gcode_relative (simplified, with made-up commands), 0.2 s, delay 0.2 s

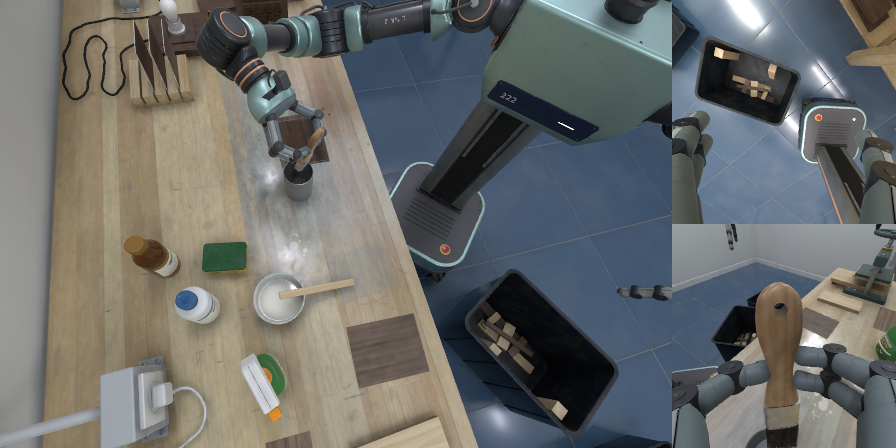R 510 -357 242, 19 88 -44, 98 -17 9, 16, tips 0 -18 128, 12 15 130, -12 14 130. L 410 361 185, 0 0 -100, 0 -100 0, 126, tips 0 75 145, 12 -74 147, -12 -74 147. Camera 811 -185 750, -36 -11 -92, -50 86 9

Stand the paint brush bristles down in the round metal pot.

T1 G91 G1 X0.0 Y0.0 Z0.0 A0.0 B0.0 C0.0 S1.2
